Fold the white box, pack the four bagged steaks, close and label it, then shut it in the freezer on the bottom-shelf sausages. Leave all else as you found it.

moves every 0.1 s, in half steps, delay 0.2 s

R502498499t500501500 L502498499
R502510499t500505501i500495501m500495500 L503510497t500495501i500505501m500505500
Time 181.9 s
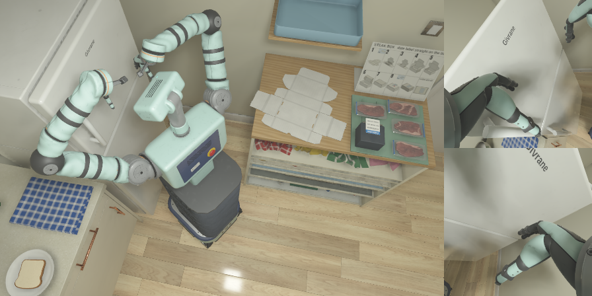C564 R423724442500600500428500570081t513490603i518589604m503589605e488697480 L394708400500600500572500431081t513510603i518411604m503411605e366700337

R504528499t500504501 L504528499
R504528499t500508501i500495501m500495500 L503526500t500496501i500505501m500505500
Ri500495500m500495500 L502510499t500494500i500505500m500505500
Ri500495500m500495500 Li500505500m500505500
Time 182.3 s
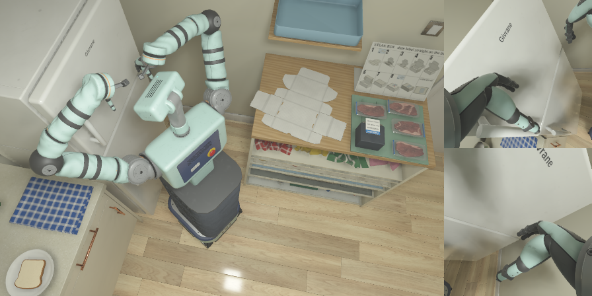C564 R423729442500600500428500570078t513494604i518584605m503585605e487698482 L394713400500600500572500430078t513506604i518416605m503415605e364702337

Rt500504500i500496500m500495500 Lt500495500i500504500m500505500
Rt500504500i500496500m500495500 Lt500495500i500504500m500505500
R502498499t500504500i500496500m500495500 Lt500494500i500504500m500505500
Rt500504500i500496500m500495500 Li500504500m500505500
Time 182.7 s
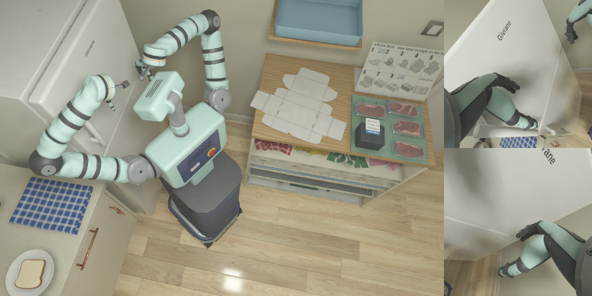C564 R423729442500600500428500570066t513501605i518579605m503579605e487698482 L395713400500600500572500431066t513500604i518421605m504421605e364702337

R502496499t500504500i500496500m500495500 L503496500t500495500i500504500m500505500
Rt500504500i500496500m500495500 Lt500495500i500504500m500505500
Rt500504500i500496500m500495500 Lt500495500i500504500m500505500
Rt500504500i500496500m500495500 Lt500495500i500504500m500505500
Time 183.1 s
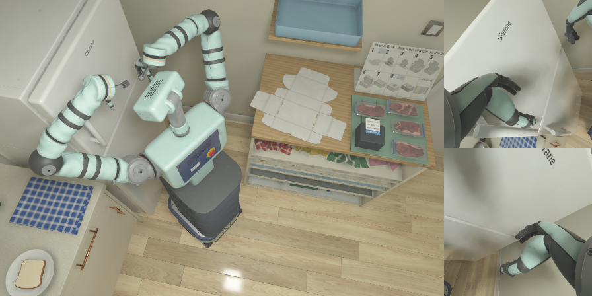C564 R423729442500600500428500570056t513505605i518573605m504573605e487698482 L395713400500600500572500431055t513494604i518426605m504427605e364702337

Rt500504500i500495500m500495500 Lt500496500i500505500m500505500
Rt500504500m500495500 Lt500496500m500505500
R503498500t500504500i500495500m500495500 Lt500496500i500505500m500505500 B498500497
Rt500504500i500495500m500495500 Lt500496500i500505500m500505500 B492500488
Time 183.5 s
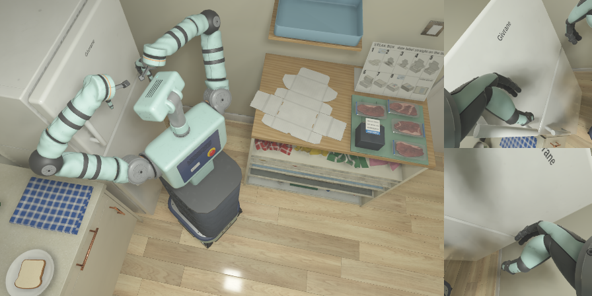C564 R423729442500600500428500570046t513509605i518568605m504567605e487698482 L395713400500600500572500431044t513489604i518432605m504433605e364702337

Rt500504500i500495500m500495500 Lt500496500i500505500m500505500 B483499474
Rt500504500i500495500m500495500 Lt500496500i500505500m500505500 B474499459
Rt500504500i500495500m500495500 Lt500496500i500505500m500505500 B467499447
Rt500505500i500495500m500495500 Lt500496500i500505500m500505500 B461500439
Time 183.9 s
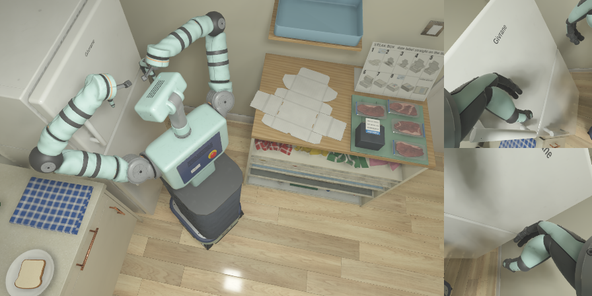C564 R431729441501600499434501575036t513514605i518563605m504562605e500698475 L400713401501600500566500425034t513485604i518437605m504438605e366702339

Rt500505500i500494500m500495500 Lt500496500i500506500m500505500 B456500432
Rt500505500i500494500m500495500 Lt500496500i500506500m500505500 B455500429
Rt500505500i500494500m500495500 Lt500496500i500506500m500505500 B456500430
Rt500505500i500494500m500495500 Lt500496500i500506500m500505500 B459500435
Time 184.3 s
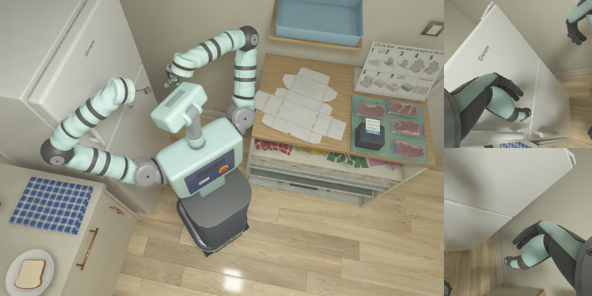C564 R458729431500600500450500587025t513519605i518556606m504556605e530698452 L419713399500600500550500413024t513480605i517444606m504444605e372702347

Rt500505500i500494500m500495500 Lt500495500i500506500m500505500 B463500442
Rt500505500i500494500m500495500 L497498500t500495500i500506500m500505500 B469499452
Rt500506500i500494500m500495500 Lt500495500i500506500m500505500 B477499464
Rt500506500i500494500m500495500 Lt500495500i500506500m500505500 B486499479
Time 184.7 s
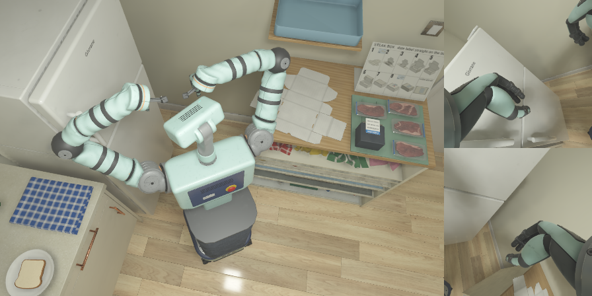C564 R478729419500600500467500594013t513524605i518549606m504550605e553698428 L434713394500600500533500406013t513475605i517451606m504450605e378702352

Rt500506500i500494500m500495500 Lt500495500i500506500m500505500 B494498491
Rt500506500m500495500 Lt500495500m500505500 B497493492
Rt500506499 Lt499495500 B494483483
Rt500506500 Lt499495500 B489472471
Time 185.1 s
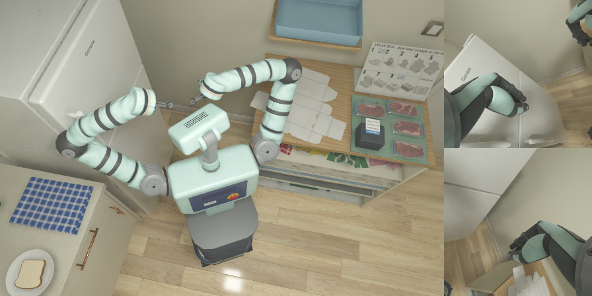C564 R483729416500600500471500596000t513531605i518543606m504544606e559698421 L438713393500600500529500404001t513470605i518457606m504456606e381702354

Rt500508497i500495498m500497498 Lt500495500 B485462461
Rt502519492i499488495m500494497 Lt501493498i500504499m500503499 B481454452
Rt502520491i499488494m500494496 Lt502484493i499510496m500505497 B478448446
Rt504528485i497483491m501492495 Lt502480491i499513494m500507496 B476444441
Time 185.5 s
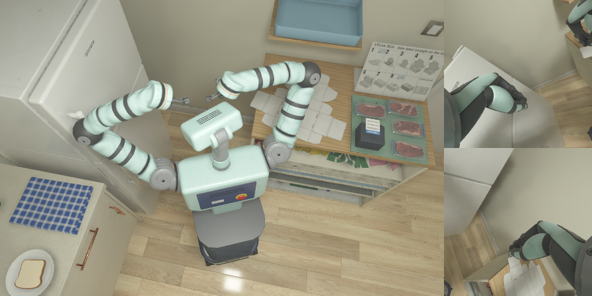C564 R509729416500600500483500598000t512535604i518540605m504541604e586699410 L461713398500600500517500402000t512467605i518458605m504458605e401701365

Rt505526487 Lt505469482i497521488m501510494 B475442439
Rt507533480i498479487m501490494 Lt506468480i498524486m501510494 B475442439
Rt507531480 B476444441
Rt505520489i498487493m500492496 Li498521487 B478449446
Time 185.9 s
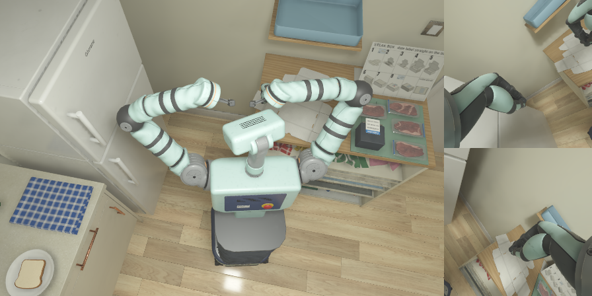C564 R548729407500600499501501600000t511540603i518537604m504541604e622698388 L498713398500600500499500400000t511460602i517461604m503461604e432702377

Rt507528481i497482488m501488493 B480455453
B484462461
Rm500488493 Li498519488 B489472472
Ri497482489 B493483483
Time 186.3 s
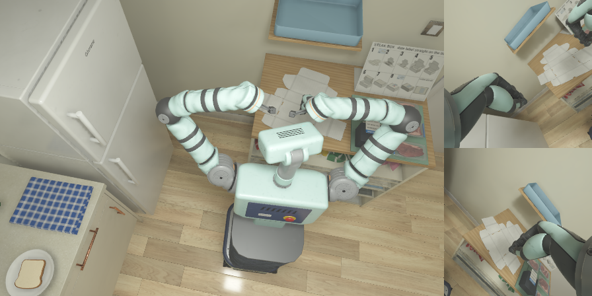C564 R580729393499600500516500599000t511541602i518537603m503541605e648698365 L530712392500600500484500401000t511460602i517463604m503460604e458702382

Rt507527482
hold
Rt506526483i497482489m502489494
Rt506524485i498484490m502490494
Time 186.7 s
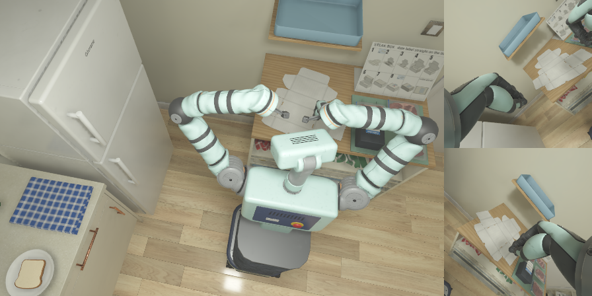C564 R584729391500600500519500598000t511542602i518537604m503541604e652698360 L534713391500600500481500402000t511460602i517463604m503460604e464702383

Rt506523486i498484491m502490495
Ri498485491m502491495
Ri498484491
Rt505518490i498487493m502493496
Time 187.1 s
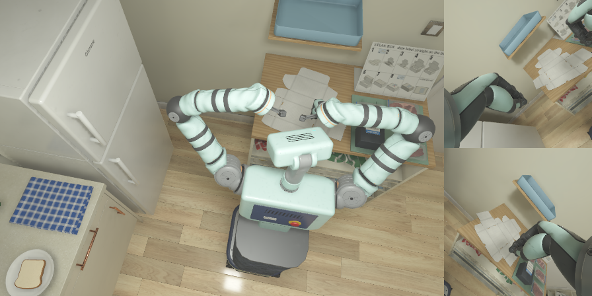C564 R584729391500600500519500598000t510542602i517537604m502540604e653698359 L534713391500600500481500402000t511460602i517463604m503460604e464702383

Rt506521487i498486491m502491495
Rt504512494i499492495m501495497
Rt504508496i499495497m502497498
Rt507527482i498482489m503490494
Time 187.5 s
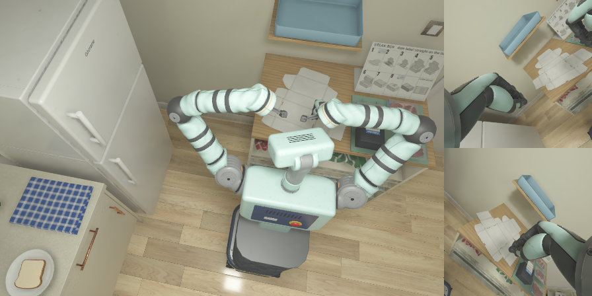C564 R584729391500600500519500598000t510542602i517537603m502540604e653698359 L533713392500600500481500402000t511460602i517463604m503460604e464702383

L507500499499500498500
L515506506496500495500
Ri498482489 L523514512491500492500e506506516
Rt507524484 L533520517487500488500e507510520
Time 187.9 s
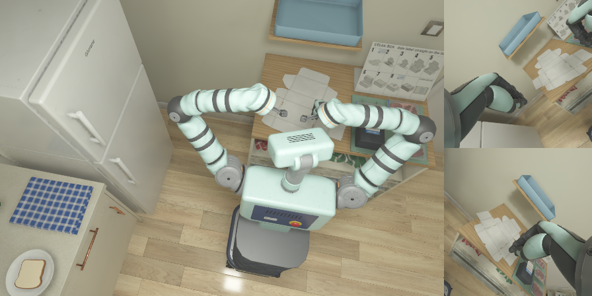C564 R584729391500600500519500598000t510544601i517536603m502541604e653698359 L535714392502600498481499402000t511460602i517463604m503460604e465703384

L544526521482500481500e510516531
L555534519475498477500e511520538
L565538515467496470500e512526542
L574542510456494464500e512534548
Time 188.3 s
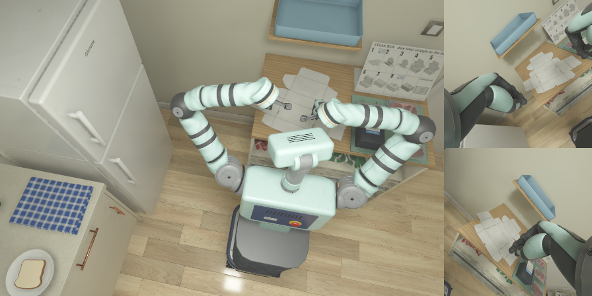C564 R584729391500600500519500598000t511545600i517535603m502540604e653698359 L545720397515598484481487403000t511460602i517463604m503460604e467705391

L582542504444488458500e513542552
L587536497430482452500e511550553
L587528494416474451500e508562556
L585516496400466451500e508570556
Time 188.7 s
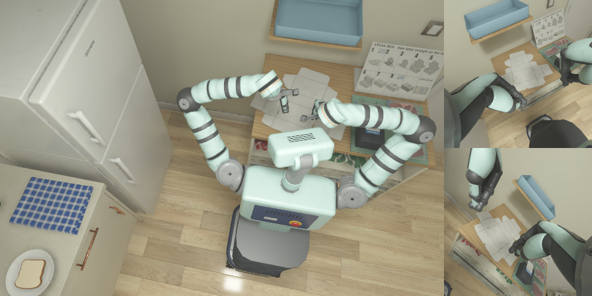C564 R584729391500600500519500598000t511545600i517535603m502540604e653698359 L564729397545574450480454413000t511460602i517463604m503460604e470714402

L581502502386458452500e506578553
L572488520373452456500e503584547
L559482547359450460500e499596543
L543486576347448465500e496602535
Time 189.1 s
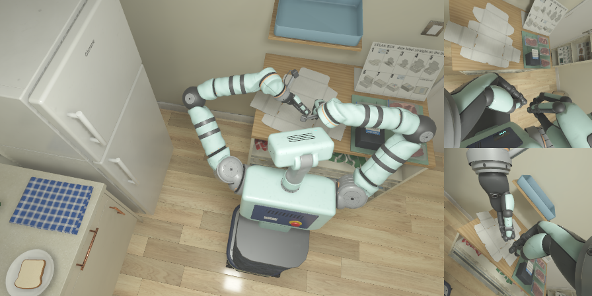C564 R584729391500600500519500598000t511545600i517535603m502540604e653698359 L583728399579499438474409468000t511460602i517463604m503460604e472730413

L528502604341448470500
L509526628339448474500
L494554641337450475500
L480584643337450475500
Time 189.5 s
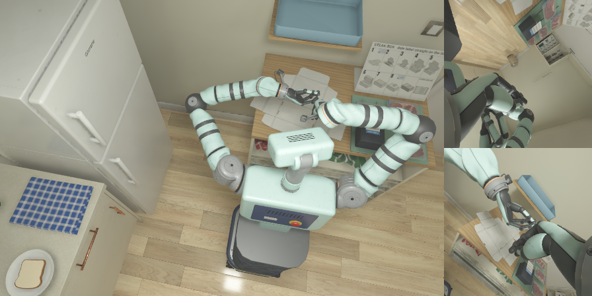C564 R584729391500600500519500598000t511545600i517535603m502540604e653698359 L590727424582445515447436556000t511460602i517463604m503460604e471751419

L469612637340450476500
L463634618347452475500
L460648592356454475500
L462650564367456479500
